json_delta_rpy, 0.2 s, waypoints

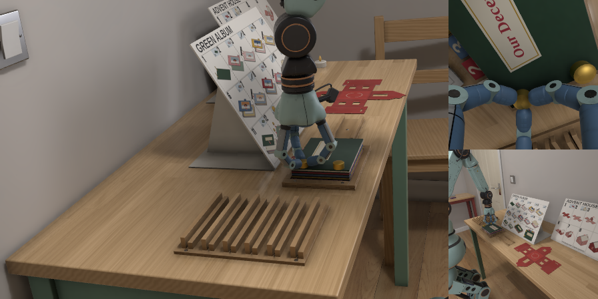R 326 76 35, 1 0 -100, -50 87 0, 15, tips 0 -16 132, 13 7 132, -13 8 131. Base. Camera 34 1152 503, 36 -86 -35, -93 -34 -11

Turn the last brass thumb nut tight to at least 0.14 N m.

{"arm": {"position": {"x": -0.1, "y": -0.3, "z": 0.1}, "rotation": {"roll": 0.2, "pitch": 0.2, "yaw": -29.6}, "grip": 0.00, "thumb": {"thumb_x": 0.0, "thumb_y": 10.6, "thumb_z": -7.4}, "index": {"index_x": -14.4, "index_y": -7.9, "index_z": -11.5}, "middle": {"middle_x": 13.6, "middle_y": -9.3, "middle_z": -10.5}}, "base": {"forward": 0.0, "left": -0.2, "turn_left": 0.0}}
